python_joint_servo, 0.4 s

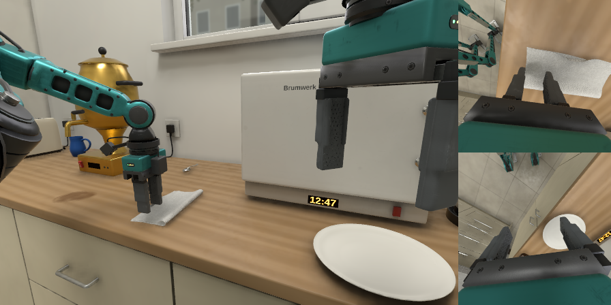R joints 117 3 -90 78 -64 96 -103, 405 61 215, 0 0 -100, 0 100 0, 94. L joints 44 126 -63 128 102 -65 -31, 216 476 42, 1 1 -100, 61 79 2, 37. Torso joints 138. Camera 217 -95 280, 32 92 -22, 94 -33 -2
right.servo_j([2.035, 0.045, -1.571, 1.364, -1.119, 1.681, -1.798])
right.gripper.move(0.094)
left.servo_j([0.772, 2.191, -1.097, 2.239, 1.781, -1.132, -0.544])
left.gripper.move(0.037)
torso.move(0.138)

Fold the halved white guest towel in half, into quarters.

left.servo_j([0.738, 2.142, -1.164, 2.239, 1.699, -1.051, -0.500])
